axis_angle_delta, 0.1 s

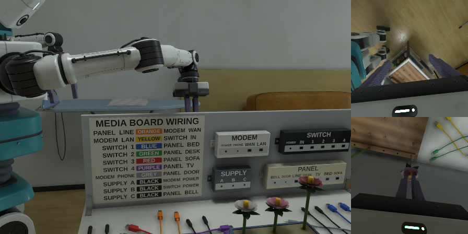R 548 -397 259, -20 -26 -94, 80 -60 0, 13. L 381 206 314, 5 -14 -99, 95 30 0, 128. Base. Camera -272 -1004 538, 74 63 -23, 65 -76 2

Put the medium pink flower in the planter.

right position: 0.2 0.3 0.2; rotation: -0.45 -0.31 0.84 0.1; gripper: 0.0
left position: 0.0 0.0 0.0
